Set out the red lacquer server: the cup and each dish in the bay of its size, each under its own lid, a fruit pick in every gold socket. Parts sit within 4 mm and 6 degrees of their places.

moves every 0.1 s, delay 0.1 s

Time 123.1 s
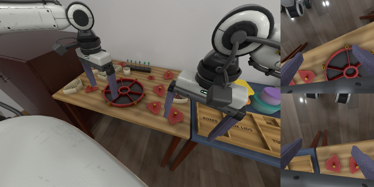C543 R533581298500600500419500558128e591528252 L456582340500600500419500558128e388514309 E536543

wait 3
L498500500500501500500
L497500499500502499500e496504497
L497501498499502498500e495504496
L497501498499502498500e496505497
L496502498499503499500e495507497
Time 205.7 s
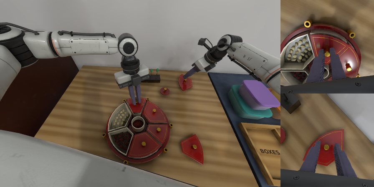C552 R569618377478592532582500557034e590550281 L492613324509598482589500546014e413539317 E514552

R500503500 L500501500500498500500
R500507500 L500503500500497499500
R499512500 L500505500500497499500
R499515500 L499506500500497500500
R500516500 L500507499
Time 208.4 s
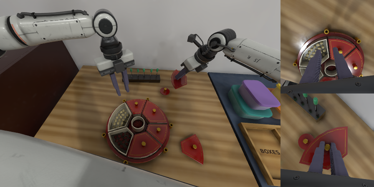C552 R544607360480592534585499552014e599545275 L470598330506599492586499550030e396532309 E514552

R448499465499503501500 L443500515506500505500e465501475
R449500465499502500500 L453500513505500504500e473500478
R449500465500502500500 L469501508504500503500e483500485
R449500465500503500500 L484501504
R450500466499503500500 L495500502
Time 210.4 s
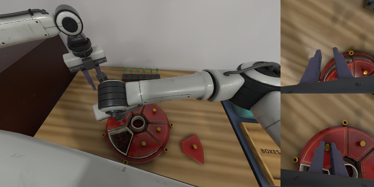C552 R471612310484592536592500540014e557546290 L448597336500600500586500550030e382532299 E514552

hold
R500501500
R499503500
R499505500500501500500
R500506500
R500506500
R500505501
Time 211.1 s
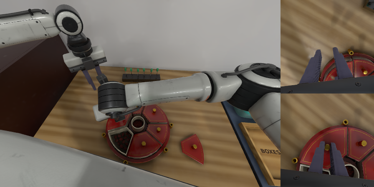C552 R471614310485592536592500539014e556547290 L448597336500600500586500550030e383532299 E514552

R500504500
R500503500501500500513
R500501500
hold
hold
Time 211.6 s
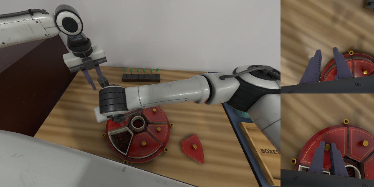C552 R471616311485592537592500539016e556548290 L448597336500600500586500550030e382532299 E514552

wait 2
R500499500
R500497500
R500495500
R500490500
R501486501499499500500
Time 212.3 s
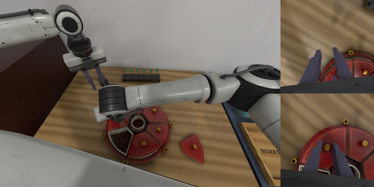C552 R471614311485592537592500539027e556546290 L448597336500600500586500550030e383532299 E514552

R507488505498496500500
R514492510498492499507
R525496518496486497500
R534499526494481496500
R542501531493477496500
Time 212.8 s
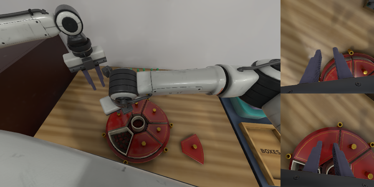C552 R477609315483594531586499550027e564544290 L448597336500600500586500550030e383532299 E514552

R546501533493475495500
R547500534494474493500
R547501534495474492500
R547501534496474492500
R548502534497474492500
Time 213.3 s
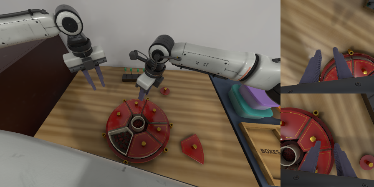C552 R505610335484598509550500586034e577542287 L448597336500600500586500550030e383532299 E514552

R548507535498474492500
R547512534498474491500
R541516530499478491500
R533516525500482493500
R522512516501488495500
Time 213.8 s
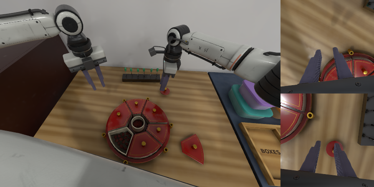C552 R528614352496600499510501599034e571542289 L448597336500600500586500550030e383532299 E514552

R511507508501494497500
R503504504
hold
hold
hold
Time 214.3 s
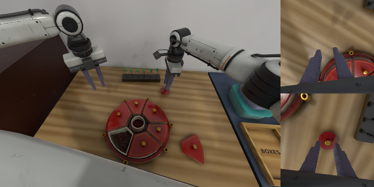C552 R534618356500600499499501600034e566544289 L448597336500600500586500550030e383532299 E514552

R500502500501500500500
R500506500
R500512500
R499516501
R499516500
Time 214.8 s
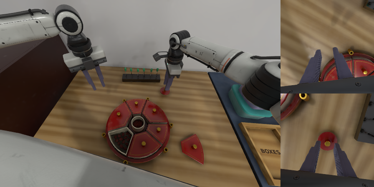C552 R534622357500600500499500600034e566546289 L448597336500600500586500550030e382532299 E514552

R500514500
R501509500
R500506500
hold
hold
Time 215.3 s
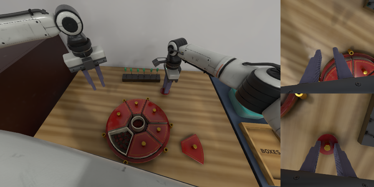C552 R534627357500600500499500600034e565549289 L448597336500600500586500550030e383532299 E514552

R500500500500500500473
hold
hold
hold
hold
hold
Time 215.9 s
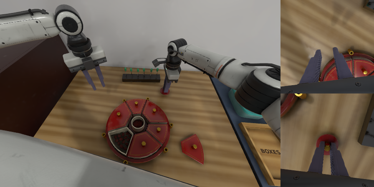C552 R534628357500600500499500600014e565549289 L448597336500600500586500550030e383532299 E514552

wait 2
R499493499
R497485497
R492472489
R485462478
R477461467
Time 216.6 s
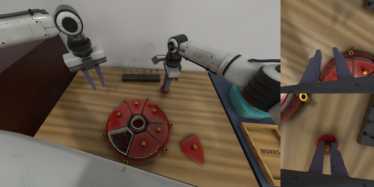C552 R531619353500600501499499600014e571543288 L448597336500600500586500550030e383532299 E514552

R470467458
R467480453
R466493452
R466499452
R465501452
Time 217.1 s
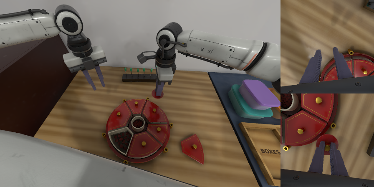C552 R514607329501600501499499600014e576537287 L448597336500600500586500550030e382532299 E514552

R465504452
R466506453
R471507459
R477508468
R485506480
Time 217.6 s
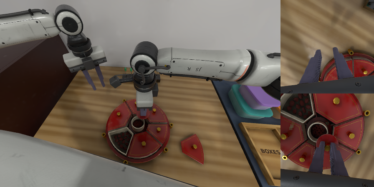C552 R497609305501600501499499600014e569539289 L448597336500600500586500550030e383532299 E514552

R493503490
R497501497
R499500499
hold
hold
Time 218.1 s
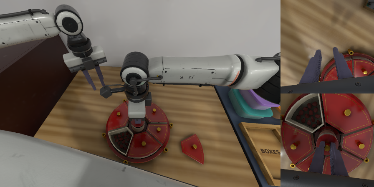C552 R494611301500600500499500600014e568539289 L448597336500600500586500550030e383532299 E514552

R500501501
R501503501
R501506500
R500508500
R500507500
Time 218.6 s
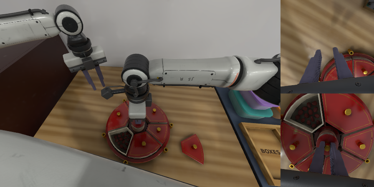C552 R494613301500600500499500600014e568540289 L448597336500600500586500550030e382532299 E514552

R500506500
R500505500
R500503500500500500513
hold
hold
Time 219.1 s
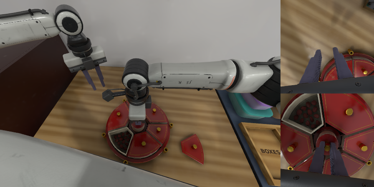C552 R494615301500600500499500600014e568542289 L448597336500600500586500550030e383532299 E514552

hold
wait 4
R500499500
R500497500 L502500503500499500500
R500494500 L505500510500497500500
R500489500 L512500523500491500500
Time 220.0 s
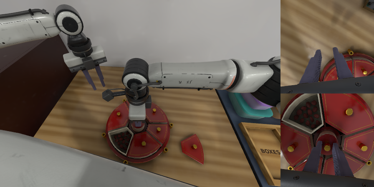C552 R494614301500600500499500600027e568541289 L448597337500600500586500552030e384532300 E514552

R501484499 L519500537500485500500
R505486498500497500500 L525500548500481500500e539495528
R512490496500494500507 L529500555501478500500e547495529
R525496491500487500500 L530503558502477500500e552500527
R537499485500480500500 L530507557502478500500e556505523
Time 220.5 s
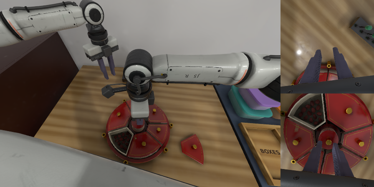C552 R498608299500600501491499600027e574538288 L461598361500600499564501577030e407531315 E514552

R545500482500476500500 L526510550501481500500e557505518
R549500481499474500500 L522511542501484500500
R553501479499472499500 L515509529502488500500
R555502478499471499500 L508506516502493500500
R555507478500470499500 L503503508
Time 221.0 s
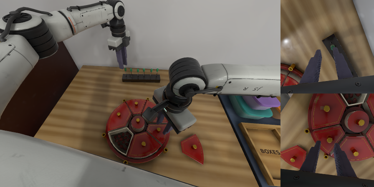C552 R524608289499600501445499584034e602538274 L472603383500600499538501592030e432535320 E514552

R555514478500471499500
R549520480499474499500
R541522483499478499500 L499499500501500500500
R527517489499485499500
R514510495500493499500
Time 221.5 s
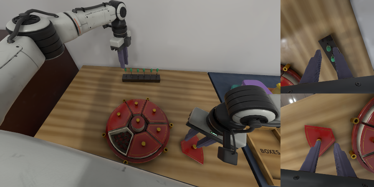C552 R550617278499600501412499548034e621542250 L473604384500600500537500593030e432535321 E514552

R506505498500497499500
hold
L501500500
hold
hold
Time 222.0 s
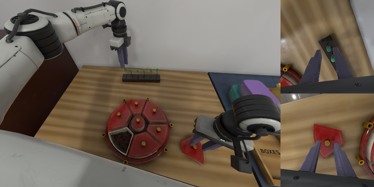C552 R553619278500600501410500544034e622543249 L473604384500600500537500593030e432535321 E514552

R500502500
R500505500499501500500
R499510500
R499515500
R500516500e498505502
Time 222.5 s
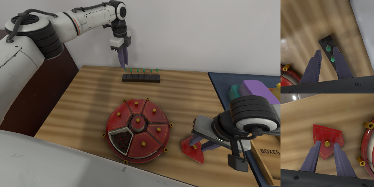C552 R553622278500600500411500545034e621545250 L473604384500600500537500593030e432535321 E514552

R500514500
R500509500
R500506500
hold
R500501500
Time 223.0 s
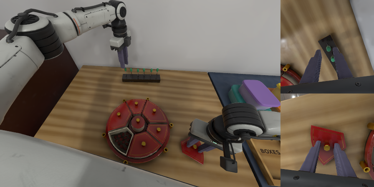C552 R553628278500600500411500545034e621546250 L473604384500600500537500593030e432535321 E514552

R500500500500500500473
hold
hold
hold
hold
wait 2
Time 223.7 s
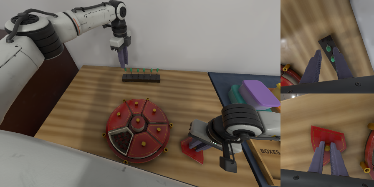C552 R553628278500600500411500545014e621546250 L473604384500600500537500593030e432535321 E514552

hold
R499493500500501500500
R497484501500503500500
R489470501500510500500
R478459502500518500500
R468460503500526499500
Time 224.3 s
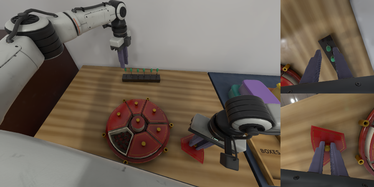C552 R549618278500600500417500555014e620543252 L473604384500600500537500593030e432535321 E514552

R461469503500533500500e471484540
R458484504500536501500e466490539
R457495504500537501500e463498536
R457500504500538501500e460501532
R457500504500538501500e460501529
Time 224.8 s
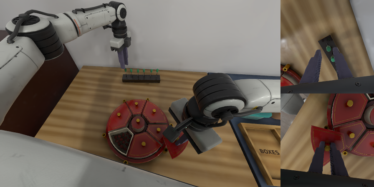C552 R527608280501600500467501594014e603538272 L473604384500600500537500593030e432535321 E514552

R457500504500537501500e460502525
R457500504501537501500e460501521 L500500500
R457500504501537501500e458500518
R457500504501538501500
R457500504501538501500
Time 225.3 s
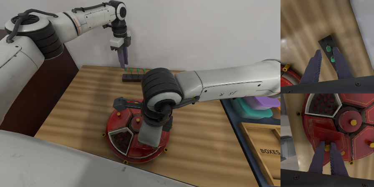C552 R503607282501600500537500593014e580538286 L473604384500600500537500593030e432535320 E514552

R457501504500537501500
R458504504500536501500
R462507503501533500500
R471510503501525500500
R480512502501517501500
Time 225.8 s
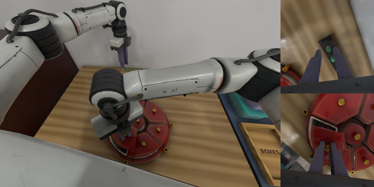C552 R479610284501600500589499546014e554540291 L473604384500600500537500593030e432535321 E514552

R490509501500509501500
R497504500500503501500
R500502500
R501501500500500500500
hold
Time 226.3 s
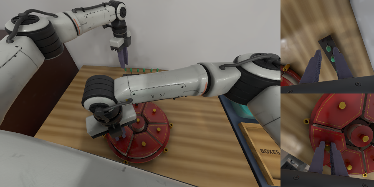C552 R477613284500600500592500538014e551541291 L473604384500600500537500593030e432535321 E514552

hold
R500501500 L500503500
R500504500 L501507500
R500507500 L501512501
R500508500 L501516501
R500508500 L500517500
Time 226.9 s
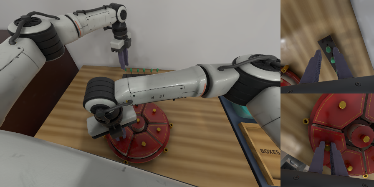C552 R477615284500600500592500539014e551543291 L473608384500600500537500593030e433537321 E514552

R500508500 L499514500
R500506500 L499509500
R500503500 L500506500
R500501500
hold
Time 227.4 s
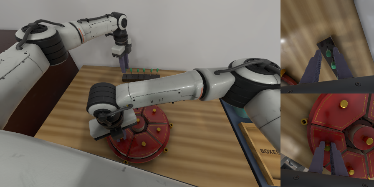C552 R477618284500600500592500539014e551544290 L473614384500600500537500593030e433540321 E514552

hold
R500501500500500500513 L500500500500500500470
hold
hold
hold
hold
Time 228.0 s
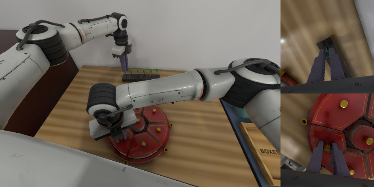C552 R477619284500600500592500539027e551544290 L473614384500600500537500593011e433540321 E514552

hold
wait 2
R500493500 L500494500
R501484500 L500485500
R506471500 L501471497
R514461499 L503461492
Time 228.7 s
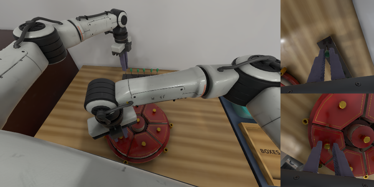C552 R477614284500600500592500539027e552542291 L473609384500600500537500593012e433538321 E514552

R528461498 L509462481e488476498
R543469497500500500503 L515471469e482480496
R554483497 L519485457e480491497
R559495497 L522495449e482495497
R561500496 L524500446e487496497
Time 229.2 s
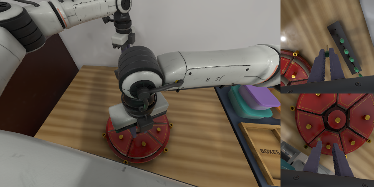C552 R498598283499600501592501539027e571534289 L480594368500600501537499593011e424529319 E514552

R561500496 L525501445e493497498
R561501496 L525501444e498498499
R562501496 L525501444e503497500
R562501496 L526501444
R562501496 L526500445
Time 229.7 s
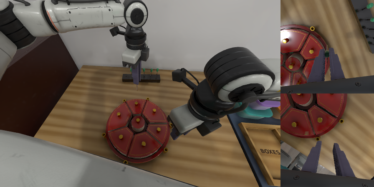C552 R536597281499600501592501539030e610536266 L495594334500600501537499593011e422526318 E514552

R561501496 L525500445
R561501496 L525501445e522494502
R561501496 L525501445
R559500496 L525500444
R552500497 L525501445
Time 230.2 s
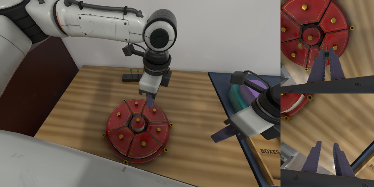C552 R569597279499600500592501539030e628538232 L509594304500600501537499593011e436523319 E514552

R543500498 L525503446
R528500498 L523508448e541498495
R513500499 L521514453499500499500e538502494
R504500500 L516519465e531506494
R501501501500500499500 L510521477
